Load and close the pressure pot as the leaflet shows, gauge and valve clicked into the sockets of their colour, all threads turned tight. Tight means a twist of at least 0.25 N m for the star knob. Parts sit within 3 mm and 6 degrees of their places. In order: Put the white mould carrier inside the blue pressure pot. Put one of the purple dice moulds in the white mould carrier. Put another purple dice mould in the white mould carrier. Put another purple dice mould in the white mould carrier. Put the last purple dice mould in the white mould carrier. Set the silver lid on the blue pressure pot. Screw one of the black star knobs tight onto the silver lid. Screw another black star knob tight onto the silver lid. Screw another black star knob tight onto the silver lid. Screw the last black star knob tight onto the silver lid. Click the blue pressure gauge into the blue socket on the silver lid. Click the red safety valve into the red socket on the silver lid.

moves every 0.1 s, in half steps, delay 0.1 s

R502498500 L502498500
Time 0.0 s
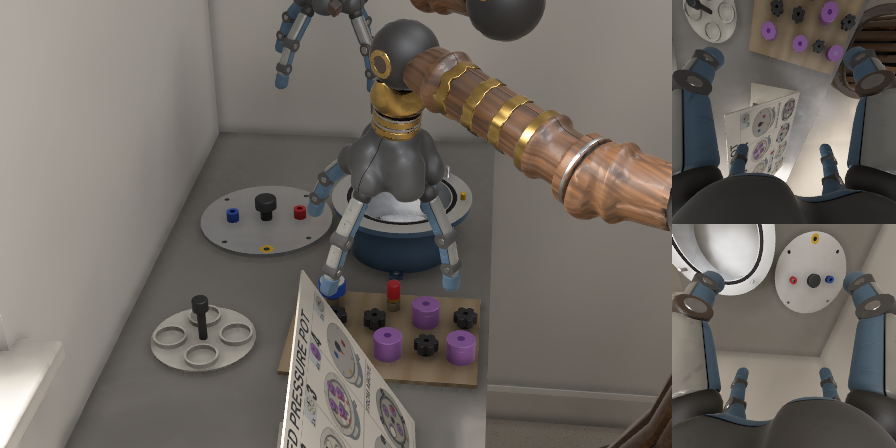C532 R493700703490600500426493567195t500390679i609500679m500609679r391500679e559641618 L512700557491599513561495579195t500610679i610500679m500390679r390500679e593641474

Rt500506500i494500500m500494500r506500500 L507500491499498508500
Rt500512500i489500500m500489500r511500500 L512500480497496521500
Rt500511500i489500500m500489500r511500500 L518498469494496535500e554492453
Rt500508500i489500500m500489500r511500500 L525498458492494545500e554466422
Rt500505500i489500500m500489500r511500500 L530502452492492549500e571470428
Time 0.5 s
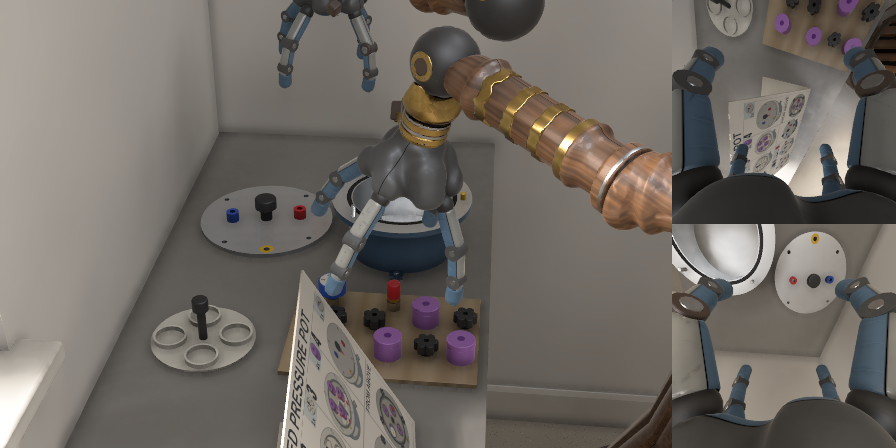C532 R493700703491600499426493567175t500402679i598500679m500598679r402500679e559641618 L514700552472595509558510581195t500610679i610500679m500390679r390500679e601641469

Rt500505500i489500500m500489500r511500500 L530504454492494549500e592492450
Rt500506500i489500500m500489500r511500500 L523500463494496543500e589502470
Rt500507500i489500500m500489500r511500500 L517500474496496533500e566502483
Rt500508500i489500500m500489500r511500500 L510500485497496521500
Rt500508500i489500500m500489500r511500500 L505500493
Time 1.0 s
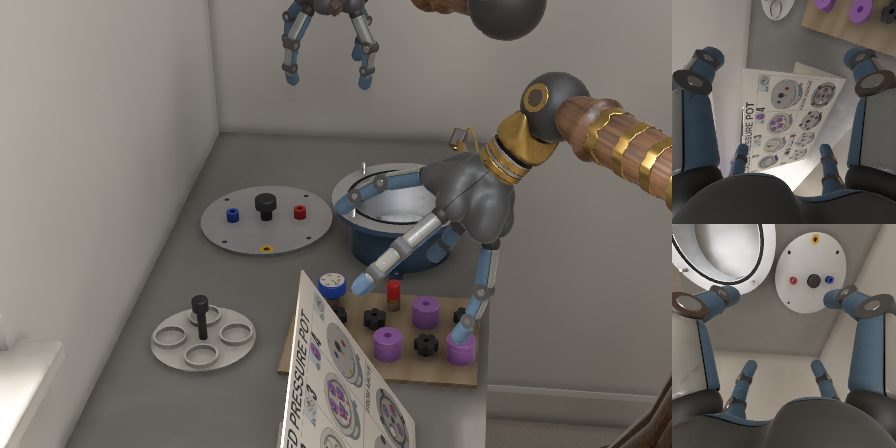C532 R493700703491600500426493567145t500414679i579500679m500579679r421500679e559641618 L519700541436577501544535582195t500610679i610500679m500390679r390500679e625637456

Rt500509500i489500500m500489500r511500500 L502498500498500502500
Rt500509500i489500500m500489500r511500500
Rt500509500i488500500m500488500r512500500
Rt500509500i488500500m500488500r512500500
R504498501t500510500i488500500m500488500r512500500
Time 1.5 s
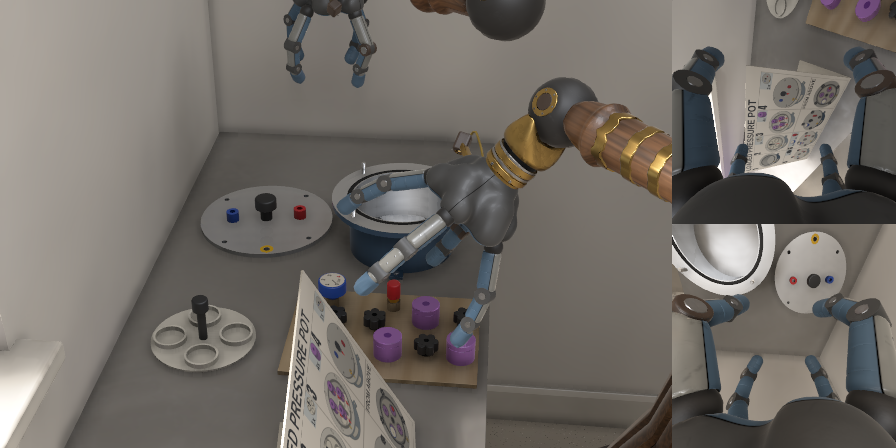C532 R493700703491600500426493567117t500426679i563500679m500563679r437500679e559641618 L519700541435576501544536582195t500610679i610500679m500390679r390500679e625637456

R506498503t500511500i487500500m500487500r513500500 L504498501
Rt500512500i487500500m500487500r513500500 L504498501
Rt500513500i487500500m500487500r513500500
Rt500513499i487500499m500487499r513500499
Rt500513499i487500499m500487499r513500499
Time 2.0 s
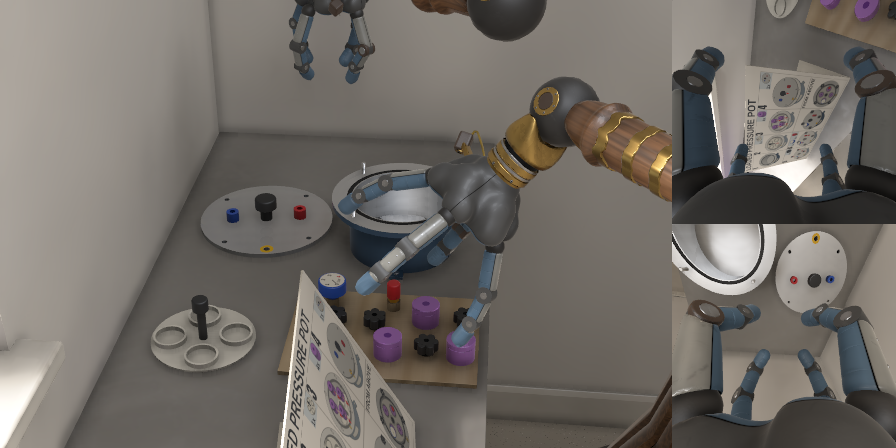C532 R493700703491600500426493567080t500445679i544500679m500544679r456500679e559641618 L519700541435576501544536582195t500610679i610500679m500390679r390500679e625637456

Rt500513500i487500500m500487500r513500500
Rt500512500i495500500m500495500r505500500
R502498502t500512500i495500500m500495500r505500500
R501498506500502500500t500503500i497500499m500497499r503500499e501504508 L502498502
R499498510502504498500t500509496i482500493m500482493r518500493e504510516
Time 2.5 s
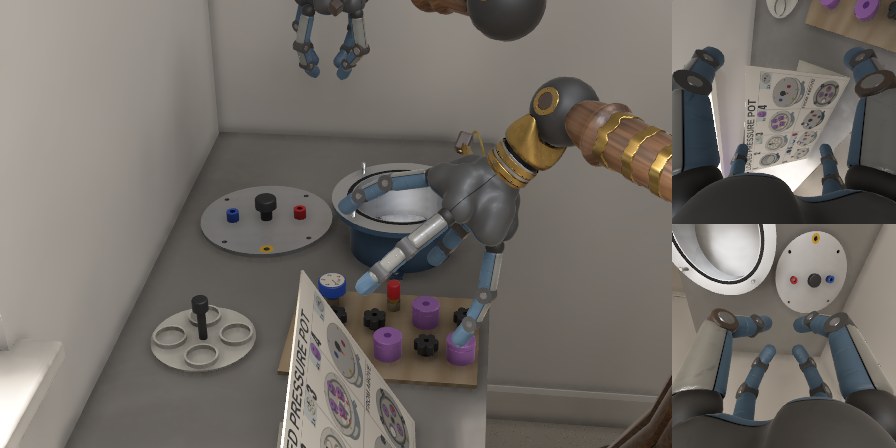C532 R493700703491600500427493568047t500465679i531500679m500531679r469500679e559641618 L519700541435576501544536582195t500610679i610500679m500390679r390500679e625637456

R500498512504504498500t500503500i499500500m500499500r501500500e507512519
R500498512504504498500t500503501e509514521
R498498512504504498500t500501502e509516525
R495498511504504498500t500505497i492500496m500492496r508500496e510516527
R493498507503502496500t500501500i501500500m500501500r499500500e512516529
